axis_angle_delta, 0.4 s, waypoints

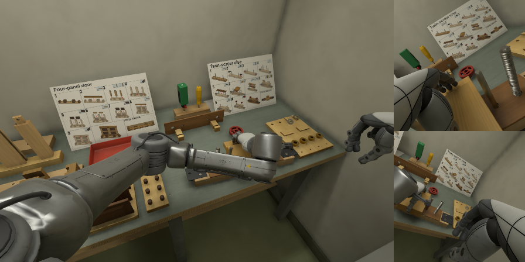R 575 -241 1119, 0 1 -100, 94 35 0, 21, tips 15 32 135, 25 69 136, 6 69 135, -11 44 71. L 701 15 886, 17 -1 -99, -80 -59 -13, 104, tips 8 20 127, 25 -123 128, 7 -123 129, -11 -125 125. Base. Head 20 41. Camera 135 27 1475, 70 26 -66, 34 -94 0

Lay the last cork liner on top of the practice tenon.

right position: 0.0 0.0 0.0; rotation: -1.00 0.03 0.00 0.1; gripper: 2.1; thumb: 0.0 -0.1 0.0; index: 0.0 0.0 0.0; ring: 0.0 0.0 0.0
left position: -0.1 0.1 5.9; rotation: -0.85 0.52 0.00 0.7; thumb: 0.0 0.0 0.0; index: 0.0 0.0 -0.1; middle: 0.0 0.0 0.0; ring: 0.0 0.0 0.0
base: 0.0 0.0 0.0
head: -0.2 0.0
